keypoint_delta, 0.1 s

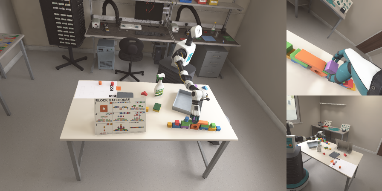R 556 1143 1114, 1 100 -1, -4 0 -100, 51, tips 15 13 125, 24 80 126, 7 80 125, -10 41 64, -22 40 58. Base. Camera 1256, 6 63 77, 100 -10 0

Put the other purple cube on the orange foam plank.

R502474504502499506503499497t500500500i500501500m500500500r500500502l500500501 B500500500
